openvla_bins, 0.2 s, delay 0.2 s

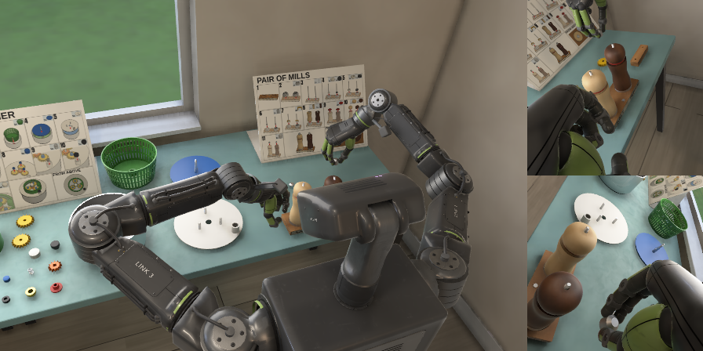R 217 -48 1398, -6 73 68, -99 4 -13, 9, tips 15 33 124, 23 56 125, 6 58 126, -10 43 56, -22 42 50. L 46 107 1168, 30 81 51, -41 59 -69, 13, tips 18 -27 107, 17 -67 108, 6 -44 74, -10 -40 66, -22 -39 59. Base. Camera 1079, 6 -74 -67

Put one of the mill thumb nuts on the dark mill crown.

124 133 120 128 119 121 0 128 126 129 128 129 128 128 128 128 128 128 128 128 128 128 128 128 128 128 128 128 34 128 128 128 128 128 128 128 128 128 128 128 128 128 128 128 128 128 128
